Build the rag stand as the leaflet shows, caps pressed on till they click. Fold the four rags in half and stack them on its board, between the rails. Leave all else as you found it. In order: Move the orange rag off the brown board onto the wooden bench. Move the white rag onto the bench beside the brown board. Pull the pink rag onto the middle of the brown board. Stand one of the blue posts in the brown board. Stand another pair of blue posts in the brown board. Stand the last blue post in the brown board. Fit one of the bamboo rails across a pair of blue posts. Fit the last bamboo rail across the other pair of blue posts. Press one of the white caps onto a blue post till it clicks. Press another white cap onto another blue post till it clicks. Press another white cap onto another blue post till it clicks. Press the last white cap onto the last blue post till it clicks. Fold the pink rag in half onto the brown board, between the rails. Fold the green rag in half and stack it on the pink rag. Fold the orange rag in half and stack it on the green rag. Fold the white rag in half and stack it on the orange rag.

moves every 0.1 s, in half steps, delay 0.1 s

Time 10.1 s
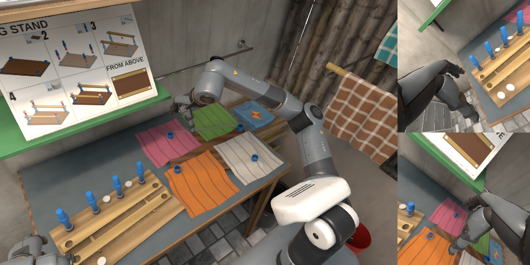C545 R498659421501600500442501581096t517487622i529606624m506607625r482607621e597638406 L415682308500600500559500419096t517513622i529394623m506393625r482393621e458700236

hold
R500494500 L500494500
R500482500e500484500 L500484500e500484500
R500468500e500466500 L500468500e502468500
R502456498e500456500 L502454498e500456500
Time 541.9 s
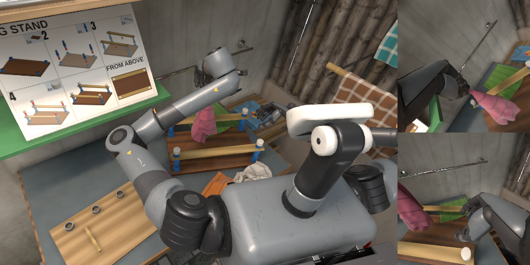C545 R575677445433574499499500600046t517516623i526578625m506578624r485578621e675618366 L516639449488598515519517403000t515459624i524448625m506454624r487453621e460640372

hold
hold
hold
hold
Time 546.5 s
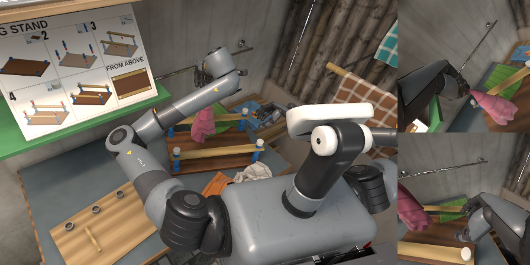C545 R575677445433574499499500600046t517516623i526578625m506578624r485578621e675618366 L516639449488598515519517403000t515459624i524448625m506454624r487453621e460640372

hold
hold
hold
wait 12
L502498500500506500500
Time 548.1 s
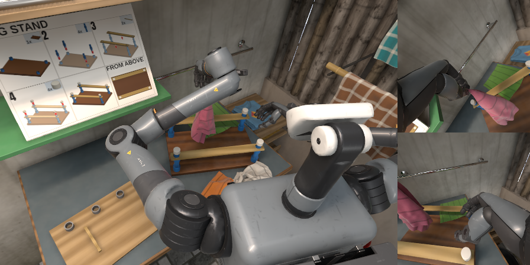C545 R575677445433574499499500600046t517516623i526578625m506578624r485578621e675618366 L516639449488598515519517403000t515459624i524448625m506454624r487453621e460640372

L506494502500514500500
L508490502500522498500
L510486505500528498500
L510486505498532498500
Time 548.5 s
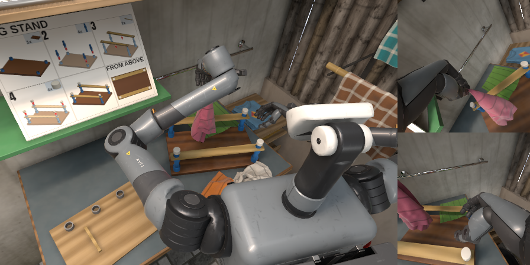C545 R575677445433574499499500600046t517516623i526578625m506578624r485578621e675618366 L517638450490598516509517402000t515459624i524448625m506454624r487453621e459640371

L510486505498532498500
L512486505500530496500
L512486505500530496500
L510488505498530498500
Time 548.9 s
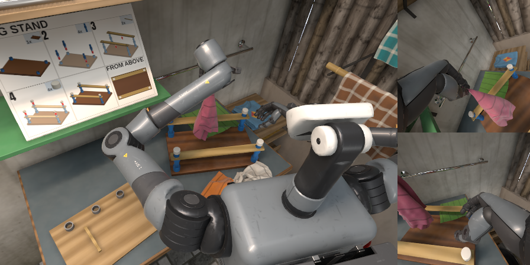C545 R575677445433574499499500600046t517516623i526578625m506578624r485578621e675618366 L519635451496598517486517402000t515459624i524448625m506454624r487453621e457640370

L510488505498530498500e498492500
L512486505500530498500
L510486507500530498500
L512486505500532496500
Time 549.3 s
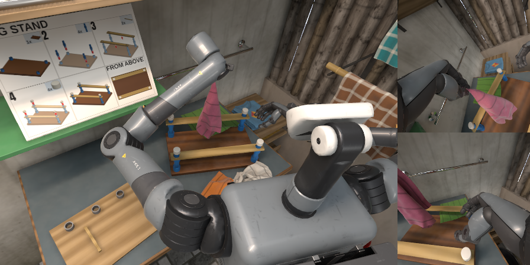C545 R575677445433574499499500600046t517516623i526578625m506578624r485578621e675618366 L522632452501599517465516408000t515459624i524448625m506454624r487453621e457639370

L512486505500530496500
L512486505498530498500
L512486507498530498500
L512486507500532498500
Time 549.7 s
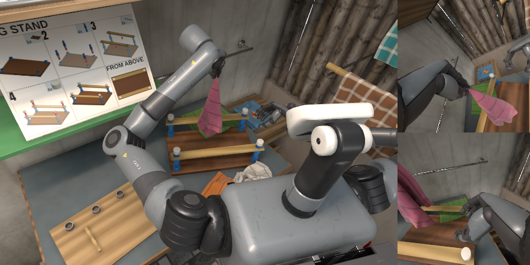C545 R575677445433574499499500600046t517516623i526578625m506578624r485578621e675618366 L525630453507599515445516418000t515459624i524448625m506454624r487453621e459638371

L510486507500530498500
L510486505498530498500
L510488505498530498500
L510488505500526498500
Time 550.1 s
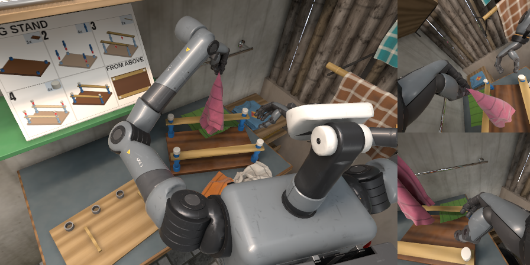C545 R575677445433574499499500600046t517516623i526578625m506578624r485578621e675618366 L527626455512599512425517436000t515459624i524448625m506454624r487453621e463635375

L510490505500522498500
L506492504500518498500
L504492502500512498500
L502496500500506500500
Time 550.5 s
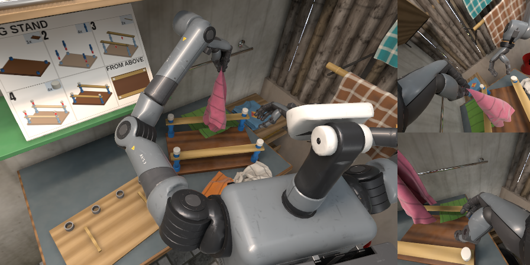C545 R575677445433574499499500600046t517516623i526578625m506578624r485578621e675618366 L529625455515598510417518447000t515459624i524448625m506454624r487453621e466634377

hold
hold
hold
hold
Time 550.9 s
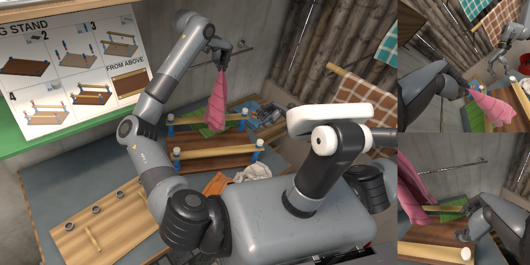C545 R575677445433574499499500600046t517516623i526578625m506578624r485578621e675618366 L530624455515598510415518450000t515459624i524448625m506454624r487453621e467633377

hold
hold
hold
hold
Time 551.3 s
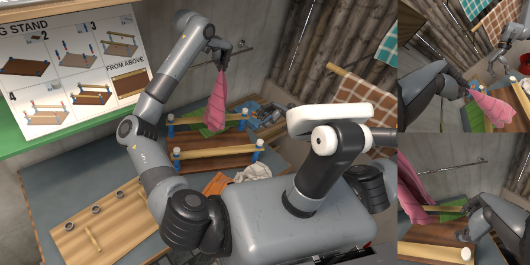C545 R575677445433574499499500600046t517516623i526578625m506578624r485578621e675618366 L530624456515598510415518450000t515459624i524448625m506454624r487453621e467633377

hold
hold
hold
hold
